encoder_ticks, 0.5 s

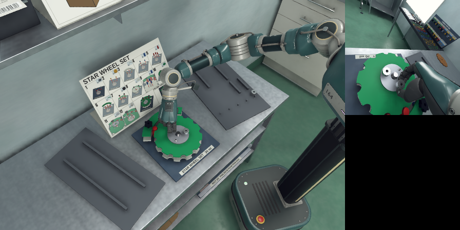R joints 44 43 -48 70 91 -68 -63, 573 -217 869, -3 -1 -100, 31 95 -2, 18, tips 14 30 124, 24 64 125, 6 63 125, -10 43 56, -22 42 51. Torso joints 781. Base. Camera 719 400 1812, -14 -58 -80, -98 22 1
2547,2542,1505,2847,3080,1277,1329,18,14,30,124,24,64,125,6,63,125,-10,43,56,-22,42,51,781,0,0,2048

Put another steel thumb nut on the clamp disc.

2504,2577,1513,2930,3013,1377,1529,3,16,46,119,23,56,123,6,55,123,-10,44,55,-21,41,51,781,0,0,2048
